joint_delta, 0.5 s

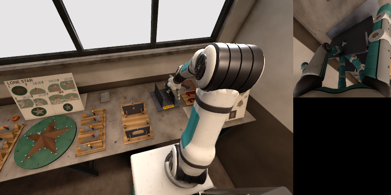R joints 21 14 119 21 28 -132, 576 -156 129, 39 3 -92, -7 100 0, 10, tips 0 -12 143, 108 -35 133, 8 11 144, -8 11 144, -111 -36 131. Torso joints 628. Base. Camera 17 168 750, 63 -15 -76, -23 -97 0

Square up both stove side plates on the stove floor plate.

R500502501502496498503t500499503i504499496m500500503r501500503l497499497 B500500500
